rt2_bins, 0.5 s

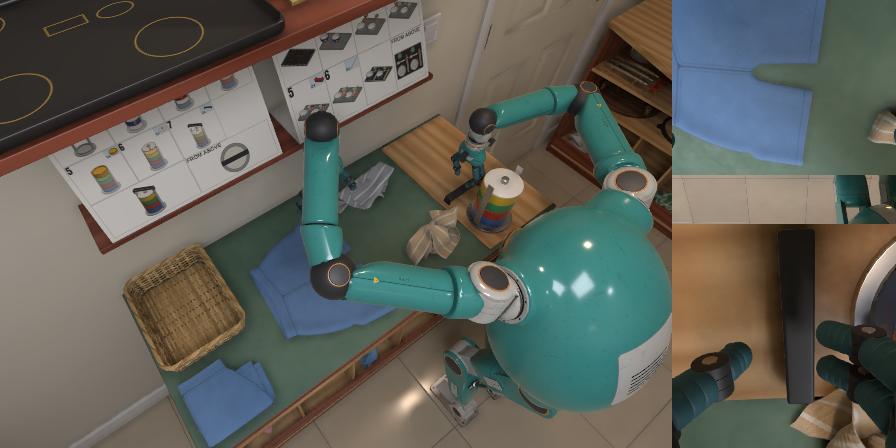R 453 -116 79, 0 -1 -100, -100 -5 0, 37, tips 0 -28 145, 12 26 146, -12 27 147. L 484 368 288, -1 0 -100, 0 -100 0, 126, tips 0 75 145, 12 -74 147, -12 -74 147. Base. Camera -90 689 1148, 48 -29 -83, -55 -84 -3

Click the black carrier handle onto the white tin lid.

0 125 128 118 128 128 128 179 128 128 128 128 128 128 128 128 128 128 128 128 128 128 128 0 128 128 128 128 128 128 128 128 128 128 128 128
